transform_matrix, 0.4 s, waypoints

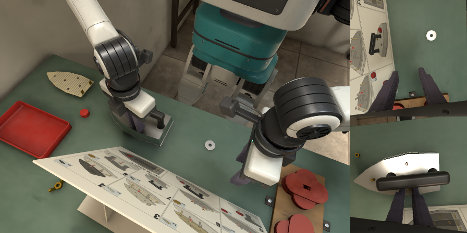R 467 -106 56, -4 0 -100, 12 99 0, 15. L 458 187 114, 0 -1 -100, -99 -14 0, 46. Base. Camera 666 118 580, -46 -24 -86, -52 85 4
right matrix: -0.992 0.119 -0.038 0.467 0.119 0.993 0.004 -0.106 0.039 0.000 -0.999 0.056; gripper: 0.015
left matrix: 0.137 -0.991 0.001 0.458 -0.991 -0.137 -0.006 0.187 0.006 0.000 -1.000 0.114; gripper: 0.046
base: 0.000 0.000 0.000

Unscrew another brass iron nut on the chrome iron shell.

right matrix: -0.950 0.311 -0.036 0.466 0.311 0.950 0.013 -0.108 0.039 0.001 -0.999 0.055; gripper: 0.010
